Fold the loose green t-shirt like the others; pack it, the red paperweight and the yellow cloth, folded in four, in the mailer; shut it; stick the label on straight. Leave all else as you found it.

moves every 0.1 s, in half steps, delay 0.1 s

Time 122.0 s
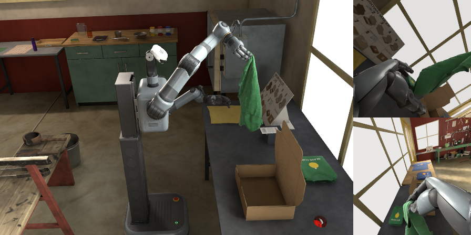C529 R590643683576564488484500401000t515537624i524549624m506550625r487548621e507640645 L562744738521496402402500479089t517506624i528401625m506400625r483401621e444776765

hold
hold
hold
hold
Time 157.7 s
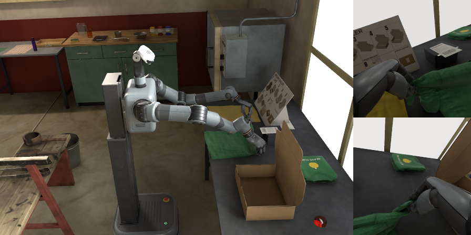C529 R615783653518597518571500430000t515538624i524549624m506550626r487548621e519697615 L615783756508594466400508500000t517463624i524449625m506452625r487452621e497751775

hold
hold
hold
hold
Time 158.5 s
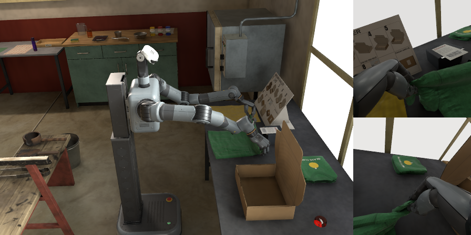C529 R617783653518597518571500430000t515538624i524549624m506551626r487548621e521697615 L617783756508594466400509500000t517463624i524449625m506452625r487452621e499751775

hold
hold
hold
hold
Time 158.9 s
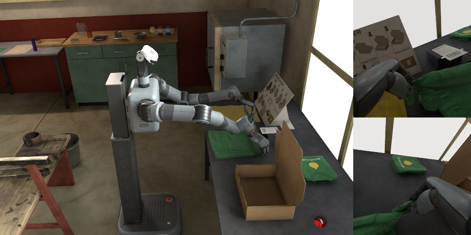C529 R617783653519597518571499430000t515538624i524549624m506551626r487548621e521697615 L616782756508594466400509500000t517463624i524449625m506452625r487452621e499751775

hold
R500506500 L500506500
R503514499 L502514501
R506522496 L506524501
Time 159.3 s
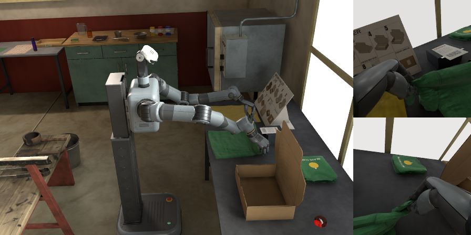C529 R617783653519597518571499430000t515538624i524549624m506551626r487548621e521697616 L616783756509594466400509499000t517463624i524449625m506452625r487452621e499751775

R509528495 L508528501
R512532499 L511528500
R514528498500502500500 L513526499
R519524497 L517524501
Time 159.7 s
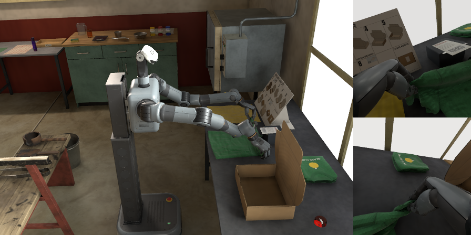C529 R619790652518597518571500429000t515538624i524549624m506551626r487548621e522703619 L619790757508594466400509500000t517463624i524449625m506452625r487452621e501751773

R523520497 L522520501
R520516500 L520512500
R515510500 L513508499
R507506499 L506504501
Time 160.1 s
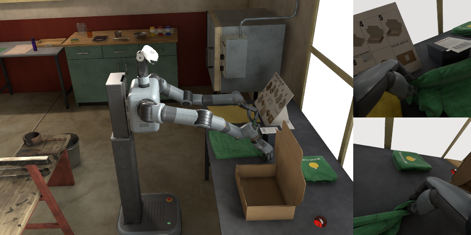C529 R623793652518597518571500429000t515538624i524549624m506551626r487548621e523707622 L622793757508594466400509500000t517463624i524449625m506452625r487452621e505748770

R502502501
hold
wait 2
Rt505528487i499487494m500493495r500505500 Lt503473488i499515493m500505496r500495501
Rt503505497i501508501m500509499r498518502 Lt501495496i500496499m500488500r499484501
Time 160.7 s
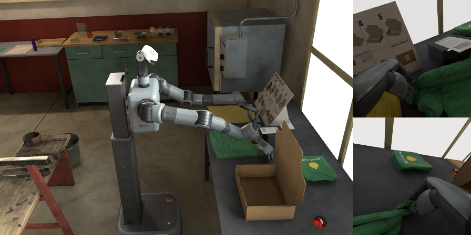C529 R624794652518597518571500429000t515538624i524549624m506551626r487549621e523709623 L623793757508594466400509500000t517463624i524449625m506451625r487451621e506747770

Rt502484500i502522501m500519500r498527502 Lt500515500i502481500m500479500r498476500
Rt502478500i502522500m500517499r498518500 Lt500520500i502480500m500475501r498480500
Rt501479500i502517499m500514499 Lt500520501i502482499m500484499r499491499
Rt500491499i501509499m500509499r500504498 Lt500509500i501491499m500493499r500495499
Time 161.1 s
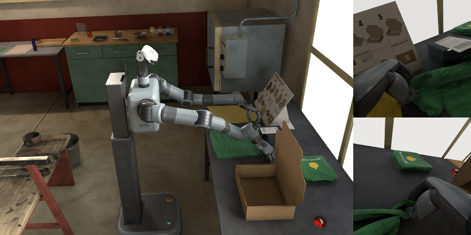C529 R624794652518597518571500429029t517523624i526569625m506568625r485572622e523709623 L623793757508594466400509500031t517477624i526431625m506428626r485428622e506747770

Rt500498500m500505500 Lt500502500i500496500
hold
hold
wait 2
R499484497 L499486502
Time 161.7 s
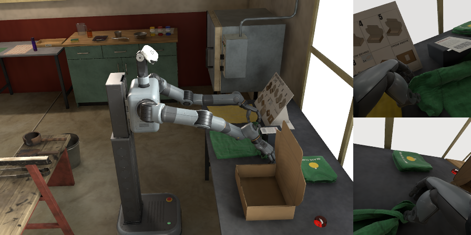C529 R624794652519597518571500429040t517519624i526575624m506575624r485575621e523709623 L623793757508594466400509500040t517481624i526425625m506425624r485425621e506747770

R497464497e499468488 L496468505
R494442495502498501500e495450476 L490446507
R487432494e491448470 L486434507500502500500
R477436497497490501500i500499500e486446463 L478438505504504502500
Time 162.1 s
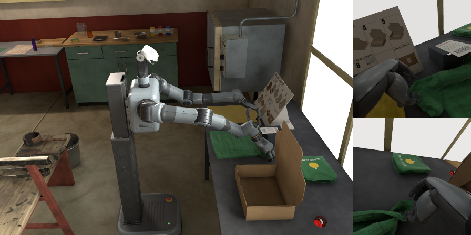C529 R623787652518597519571500429040t517519624i526575624m506575624r485575621e523703621 L622787758508594466400509500040t517481624i526425625m506425624r485425621e505747772

R470450500495482502500 L471452500507506503500
R467458501494476504500 L469460497509508504500
R465460500494472504500 L465462495512508503500
R462460501494470504500 L460462496512510503500
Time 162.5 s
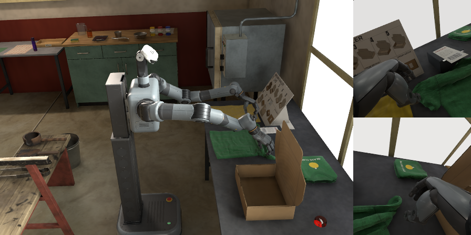C529 R617776651515597517578499438040t517518624i526574624m506575624r485575621e520693612 L617776758506595470400507504040t517481624i526425625m506425624r485425621e502748777

R458460501493470506500 L459460493511510505500
R457460503493470506500e474458471 L457462494511510505500
R455462504492470503500 L457464494511510505500
R453466503492472503500 L455466493513510506500
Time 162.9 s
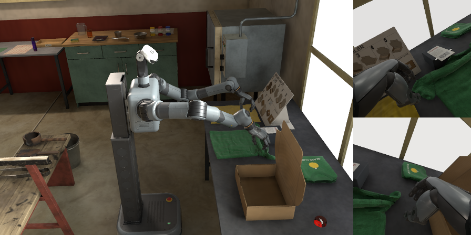C529 R607767651507599514591499459040t517519624i526574624m506575624r485575621e512682603 L606767757501598480401504512040t517481624i526425625m506425624r485425621e498749782

R453468503493472506500 L454470490513508506500
R453474503494470504500 L454476490510508502500
R455478504495470502500 L454480490507510499500
R452484505496470500500e468480473 L452484490507510499500
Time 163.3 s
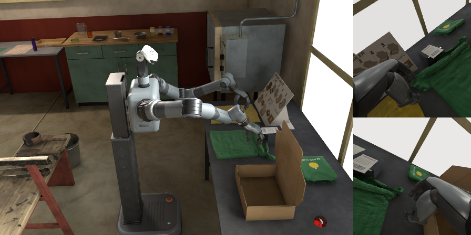C529 R598761652503599510597500477040t517519624i526574624m506575624r485575621e507678598 L598761756498599487402500518040t517481624i526425625m506425624r485425621e495749785

R452486505496470500500 L451486487506508501500
R450488504494470499500 L449488486504508500500
R450490504494470499500 L449492486505508498500
R449492506496470500500 L449492486507510499500
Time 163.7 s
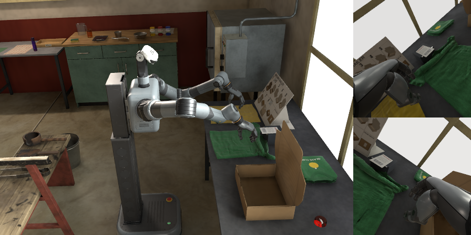C529 R588758652501600506600499499040t517519624i526574624m506575624r485575621e500675592 L587758753499600492403501524040t517481624i526425625m506425624r485425621e490751789

R449490506496470500500 L449492486507510499500
R447490505496470500500e466488478 L447492485506508501500
R450492504496472500500e469488482 L449492486506508501500
R459494504496476500500e474494484 L458492490504508500500
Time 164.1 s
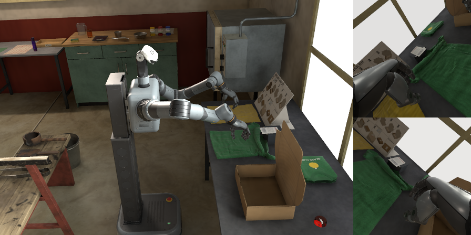C529 R576756653500600502598500522040t517519624i526574624m506575624r485575621e493673586 L576756750500600497405500531040t517481624i526425625m506425624r485425621e484754792

R472494503498482499500e483496490 L470494493503506499500
R486498502 L486498496
L496500498
R500502500499500502500
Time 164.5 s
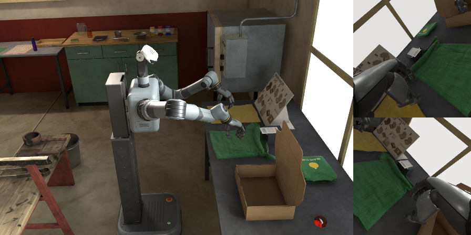C529 R570755654500600500594500534040t517519624i526574624m506575624r485575621e489672584 L570755749500600500406500534040t517481624i526425625m506425624r485425621e480754793

hold
hold
R499510506500498500500 L499512493
R500524515501498498500 L497526483500502500500
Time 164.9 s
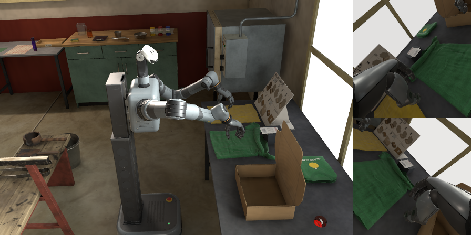C529 R570755654500600500594500534040t517519624i526574624m506575624r485575621e489672584 L570755749500600500406500534040t517481624i526425625m506425624r485425621e480754793

R498542523501496498500 L495542476501504498500
R499554528501494498500 L494552469499506497500
R500558530501494498500 L493556466499506497500
R500556530502496496500 L491558465499506497500
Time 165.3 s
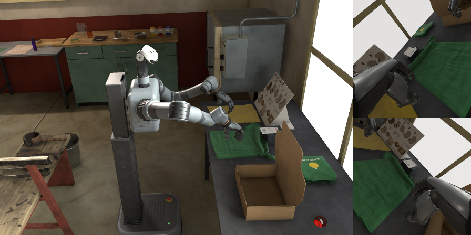C529 R570763658500600500593499537040t517519624i526574624m506575624r485575621e494676585 L569763744501600500407501537040t517481624i526425625m506425624r485425621e477757792

R500558530502496496500 L491558465499506497500
R499560528502494496500 L492560468498506499500
R498562525e527542512 L495562472498504499500
R499562522 L495564478
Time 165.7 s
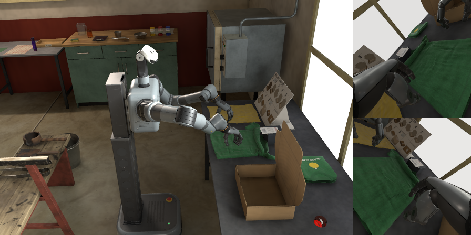C529 R570776665503600501591497541040t517519624i526574624m506575624r485575621e502685588 L567776737502600499409502541040t517481624i526425625m506425624r485425621e473762789

R501564513 L496564485
R501564507 L498564490
R498552504 L501552494
R499538502 L499538497
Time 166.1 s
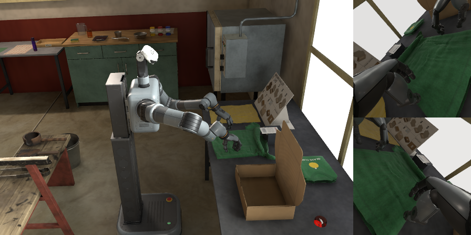C529 R570791669503600501591497542040t517519624i526574624m506575624r485575621e507697591 L567792733502600499409503542040t517481624i526425625m506425624r485425621e468766786

R500520500 L498520499
hold
R499498502
hold
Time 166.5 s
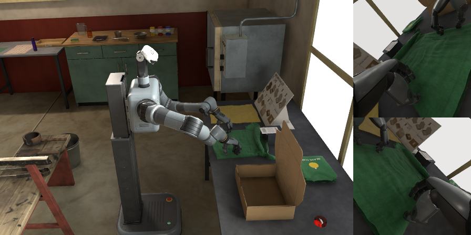C529 R569795669503600501591497542040t517519624i526574624m506575624r485575621e507700591 L566795733503600499409503542040t517481624i526425625m506425624r485425621e467766786

hold
R500500500 L500500500
R500502500 L500502500
R500504500 L500504500500502500500
L500504500
R500502500 L500504500
R500504500 L500504500
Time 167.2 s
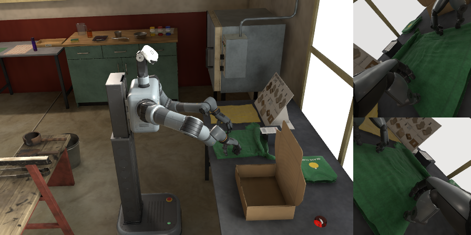C529 R570796669503600501591497542040t517519624i526574624m506575624r485575621e507700591 L567796733503600499409503542040t517481624i526425625m506425624r485425621e467766786

R500504500 L500504500
R500504500
L500502500
hold
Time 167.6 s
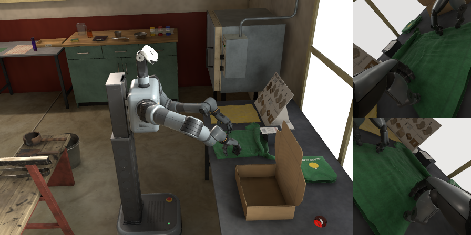C529 R570796669503600501591497542040t517519624i526574624m506575624r485575621e508701591 L567797733503600499409503542040t517481624i526425625m506425624r485425621e467766786

hold
hold
R498500499
R494500499 L496502500
R489502500 L491502500
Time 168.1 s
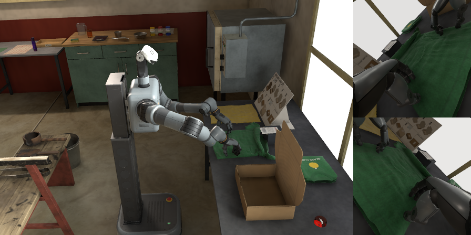C529 R569797669503600501591497542040t517519624i526574624m506575624r485575621e507701591 L567797733503600499409503542040t517481624i526425625m506425624r485425621e467767786

R485504500500498500500 L487504501
R480504500 L485504500
R478504501 L483504499
R478504499t501499500 L483504499
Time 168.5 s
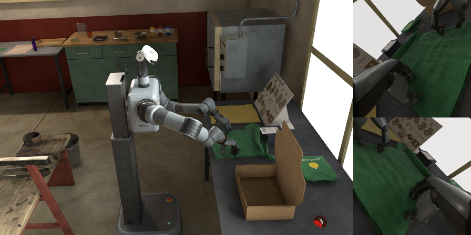C529 R566797669503600501590496543038t516520623i526574624m506575624r485575621e506701590 L564797733503600499409503542039t517480623i526425625m506425624r485425621e465767786

R478504499 L482504501t500502500
R478504499t501498500 L480504500
R476504500 L480506500t501503500
R476504500 L482506501
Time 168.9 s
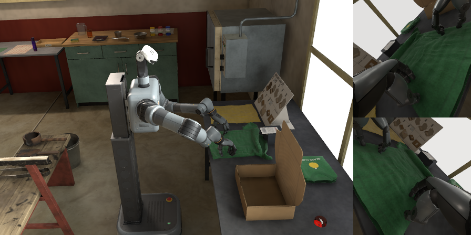C529 R561797669503600501590497543038t517520623i526574624m506575624r485575621e505702588 L560797732503600499409503542038t516480623i526425625m506425624r485425621e462767787

R478504499t500497500 L482504501
R478504499t500497500 L482504501t501503501
R478504499t500496501 L482504501t501503501
R478504501 L482506501
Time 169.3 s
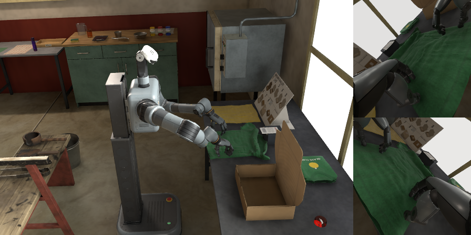C529 R557797669503600501590497543039t517520623i526574624m506575624r485575621e503702586 L557797733503600499409503542039t517481623i526425625m506425624r485425621e458767788

R478504499 L482506501t500503501
R477504498 L480506500500498500500t500504501
R477506498 L480506500
R478504499 L482506501500500500500
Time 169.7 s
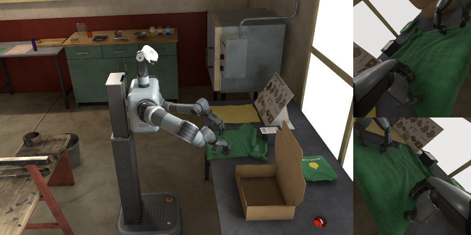C529 R552797669503600501590496543039t517519624i526574624m506575624r485575621e501703585 L553797733503600499409503542039t517481624i526425625m506425624r485425621e455767788

R483504499 L487506501
R488504501 L491506500
R494504499 L494506499
hold
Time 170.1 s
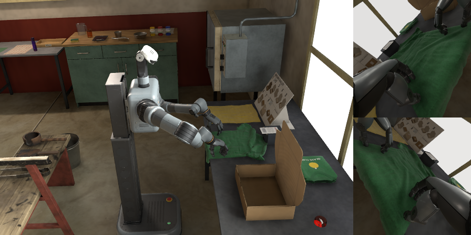C529 R549797669503600501590497543040t517519624i526574624m506575624r485575621e500703584 L551797733503600499409503542040t517482624i526425625m506425624r485425621e453767789

Lt501503500
hold
hold
Lt501502500
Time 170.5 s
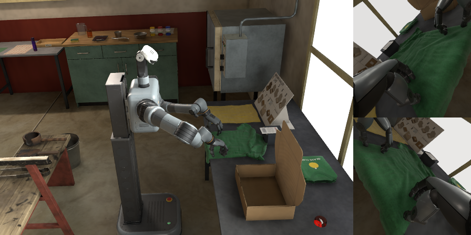C529 R549797669503600502590497543040t517519624i526574624m506575624r485575621e500703583 L550797732503600499409503542041t517482624i526425625m506425624r485425621e452767789

hold
hold
hold
hold
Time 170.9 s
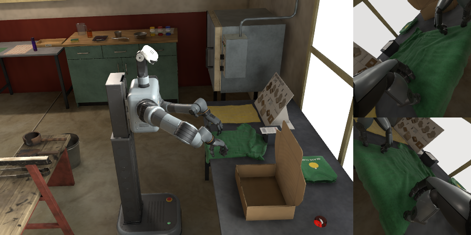C529 R549797669503600501590497543040t517519624i526574624m506575624r485575621e500703583 L550797732503600499409503542040t517482624i526425625m506425624r485425621e452767789

hold
hold
Lt501502500
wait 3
R500502500t500497500i500501500m500501500r500501500 L499502502i500499500m500499500r500499500
R499488502t500490499i501507500m500506500r499506500 L501488503498500499500t501509500i501494500m500493500r499493500
R499472506t500488499m500507500r499507500 L506472507t500512500i501492500m500492500r499492500
R499458522t500493500 L521456516t499508500
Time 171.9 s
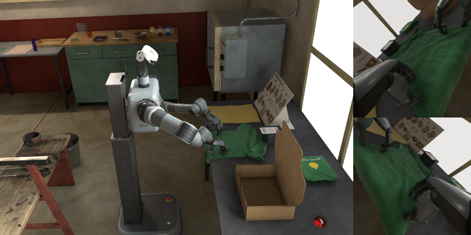C529 R549796669503600501590497543045t517515624i526576624m506577624r485577621e500703583 L550796733503600499409503542045t518484624i526423625m506423624r485423621e452767789

R498456539500502500500t500500501i500502500 L538454523t499501500
R497468556e535486535 L557464530500498500500
R498484563499504502500t500503500 L568478535500496500500t500498500
R497490566 L572484534500496500500
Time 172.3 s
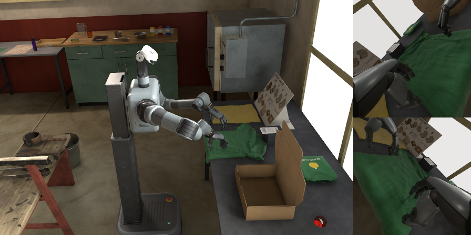C529 R548788678503600502591497541055t517510624i527581624m506582624r484582621e506699589 L560787738503600498409504541057t517490624i527417625m506417624r484417621e463764791

R497490566500504500500 L572484534500496500500
R496492568500504500500 L570486534
R495494570e540508557 L570488534502496501500
R496496573500502500500e539504565 L572492530
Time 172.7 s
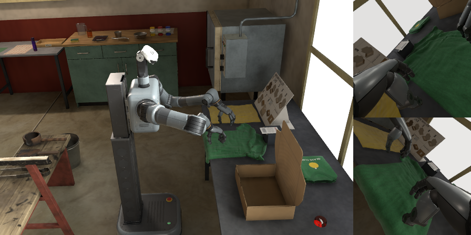C529 R548786691503600501592497539054t517512624i527581624m506582624r484582621e512701597 L573784745503600498408503539057t517490624i527417625m506417624r484417621e472761791

R498498578500502500500 L571496523
R497502580 L565504516501498498500
R497502580 L559506511
R498504578e523516571 L554510507
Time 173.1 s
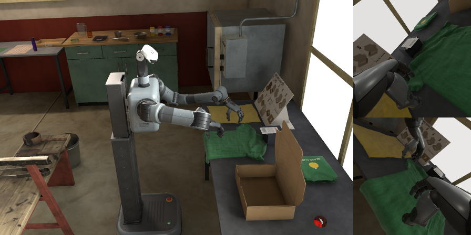C529 R547786710502600501593497538054t517512624i527581624m506582624r484582621e521705616 L590784750502600499407502537057t517490624i527417625m506417624r484417621e485756787

R500508579e520514579 L550512505
R500508579 L549514502
R500510579502500501500 L551514503
R497524571 L545528502
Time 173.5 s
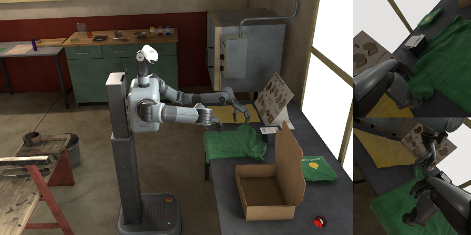C529 R547787727503600501593497538054t517512624i527581624m506582624r484582621e525708632 L601787751502600499407502537057t517490624i527417625m506417624r484417621e494752782

R499534561 L539536502
R500538535e497526540 L523540502
R500536511e498516519 L509536500
R498522499500502500500e499512508 L500522500
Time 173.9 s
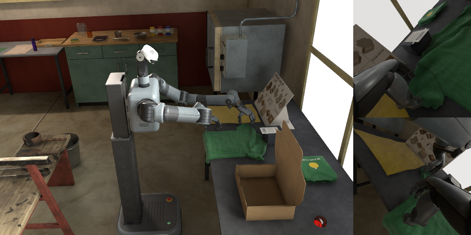C529 R547793737502600501592498538054t517512624i527581624m506582624r484582621e524713641 L608793752502600499407502537057t517490624i527417625m506417624r484417621e497751778

R499508497 L498508499
L498500499
hold
hold
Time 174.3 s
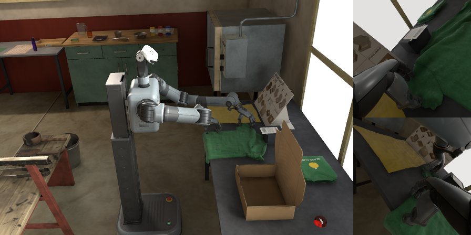C529 R547796737502600501593498537054t517512624i527581624m506582624r484582621e524715642 L608796752503600499407503537057t517490624i527417625m506417624r484417621e497752778

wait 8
L500500500
R500502500 L500504500
R500504500 L500506500
R500506500 L500506500
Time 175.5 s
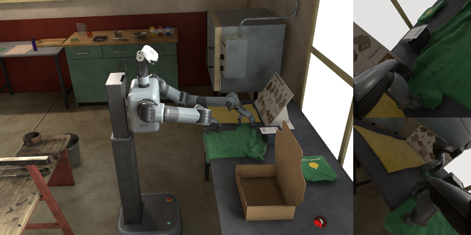C529 R547797737502600501593498537054t517512624i527581624m506582624r484582621e524715642 L608797752503600499407503537057t517490624i527417625m506417624r484417621e497752778

L500506500
R500504500 L501506498
R500506500
L500508500
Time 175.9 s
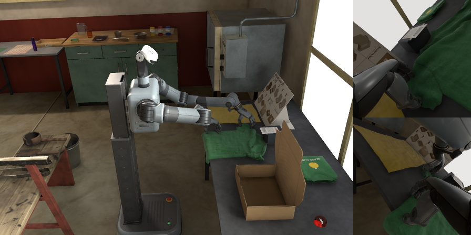C529 R547797737502600501593497537054t517512623i527581624m506582624r484582621e524715642 L608797752503600499407503537057t516490623i527417625m506417624r484417621e497752777

hold
Lt500499500
hold
Rm500501501 Lt501499500
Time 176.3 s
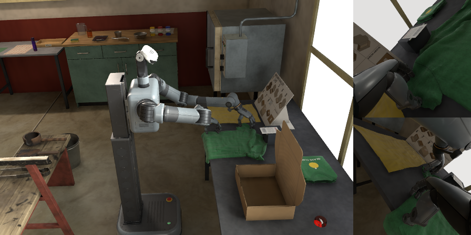C529 R547797737502600501593498537054t517512623i527581624m506582624r484582621e524715642 L608797752503600499407503537057t516490623i527417625m506417624r484417621e497752777

Rt500499500
Rt500504500i500496500m500497500r500496500 Lt501495500i500504500m500504500r500504500
Rt500505500i499495500m500495500r500495500 Li500505500m500505500r500505500
Rr500495500 Lt500494500m500505500r500505500
Rt500505500i500496500m500495500r500495500 Li500505500m500505500r500505500
